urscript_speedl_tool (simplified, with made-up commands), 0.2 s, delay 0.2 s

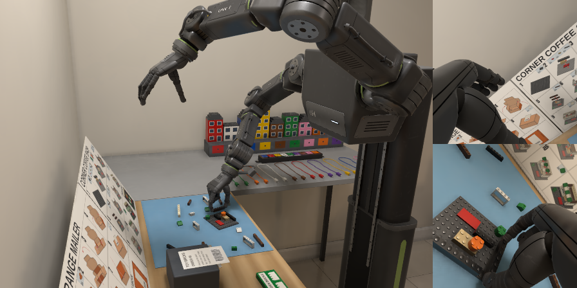R 16 578 1175, 0 100 0, -83 0 -55, 29, tips 13 11 104, 13 67 105, 5 38 52, -8 36 47, -18 35 43. L -129 163 920, 0 100 0, 96 0 27, 81, tips 13 10 103, 18 -89 104, 3 -90 105, -11 -90 102, -24 -88 86. Base. Camera 1412, 0 29 96, 100 -1 0

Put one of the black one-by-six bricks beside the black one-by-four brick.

right: speedl(in_tool([-0.002, 0.001, 0.013, 0.00, 0.00, 0.00]), a=5)
right: rq_move(213)
right: set_thumb([0.000, 0.000, 0.000])
right: set_index([0.000, 0.000, 0.000])
right: set_middle([0.000, 0.000, 0.000])
right: set_ring([0.000, 0.000, 0.000])
right: set_little([0.000, 0.000, 0.000])
left: speedl(in_tool([0.000, 0.000, 0.000, 0.00, 0.00, 0.00]), a=5)
left: rq_move(0)
left: set_thumb([0.000, 0.000, 0.000])
left: set_index([0.000, 0.000, 0.000])
left: set_middle([0.000, 0.000, 0.000])
left: set_ring([0.000, 0.000, 0.000])
left: set_little([0.000, 0.000, 0.000])
set_base([0.000, 0.000, 0.00])
